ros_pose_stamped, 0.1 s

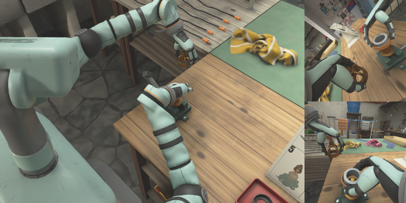R 521 97 129, 36 56 -74, 84 -54 0, 51, tips 12 8 104, 18 72 105, 3 72 105. L 638 159 149, 0 0 -100, -12 99 0, 38, tips 13 -14 105, 18 -66 105, 4 -64 105. Base. Camera 62 -325 839, 40 48 -78, 72 -69 -6
right_pose: {position: {x: 0.5213, y: 0.0970, z: 0.1292}, orientation: {x: -0.819, y: -0.448, z: -0.314, w: 0.171}}
right_gripper: {position: 0.0514}
right_thumb: {thumb_x: 0.0119, thumb_y: 0.0080, thumb_z: 0.1044}
right_index: {index_x: 0.0178, index_y: 0.0718, index_z: 0.1053}
right_middle: {middle_x: 0.0035, middle_y: 0.0724, middle_z: 0.1053}
left_pose: {position: {x: 0.6377, y: 0.1592, z: 0.1486}, orientation: {x: 0.060, y: -0.998, z: 0.002, w: 0.001}}
left_gripper: {position: 0.0379}
left_thumb: {thumb_x: 0.0131, thumb_y: -0.0142, thumb_z: 0.1045}
left_index: {index_x: 0.0177, index_y: -0.0655, index_z: 0.1055}
left_middle: {middle_x: 0.0039, middle_y: -0.0639, middle_z: 0.1052}
base: {forward: 0.0000, left: 0.0000, turn_left: 0.000}

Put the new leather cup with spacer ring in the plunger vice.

right_pose: {position: {x: 0.5215, y: 0.0972, z: 0.1290}, orientation: {x: -0.819, y: -0.448, z: -0.314, w: 0.171}}
right_gripper: {position: 0.0369}
right_thumb: {thumb_x: 0.0136, thumb_y: 0.0243, thumb_z: 0.1024}
right_index: {index_x: 0.0175, index_y: 0.0604, index_z: 0.1046}
right_middle: {middle_x: 0.0036, middle_y: 0.0659, middle_z: 0.1040}
left_pose: {position: {x: 0.6374, y: 0.1594, z: 0.1492}, orientation: {x: 0.060, y: -0.998, z: 0.001, w: 0.001}}
left_gripper: {position: 0.0227}
left_thumb: {thumb_x: 0.0155, thumb_y: -0.0426, thumb_z: 0.0965}
left_index: {index_x: 0.0167, index_y: -0.0463, index_z: 0.1014}
left_middle: {middle_x: 0.0050, middle_y: -0.0546, middle_z: 0.1032}
base: {forward: 0.0000, left: 0.0001, turn_left: 0.000}
